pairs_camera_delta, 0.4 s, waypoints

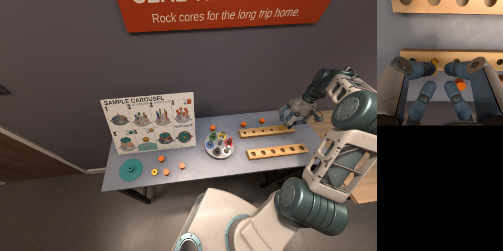R 526 -25 747, -1 58 82, -80 -50 34, 27, tips 0 -23 158, 22 0 158, 0 23 157, -23 0 157. Base. Head 31 55. Camera 714, 0 -57 -82

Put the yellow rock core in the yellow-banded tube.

position x=+12 y=+12 z=+28 rotation rx=+0.5 ry=+0.9 rz=+0.4 grip=+1 thumb thumb_x=+0 thumb_y=-1 thumb_z=+0 index index_x=+0 index_y=+0 index_z=+0 middle middle_x=+0 middle_y=+0 middle_z=+0 ring ring_x=+0 ring_y=+0 ring_z=+0
